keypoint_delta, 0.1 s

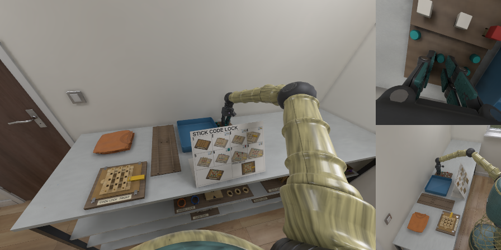R 322 632 882, 1 100 0, -98 1 -19, 23. Base. Camera 1500, 0 60 80, 100 0 0

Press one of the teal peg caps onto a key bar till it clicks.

R500500500500501500500501500
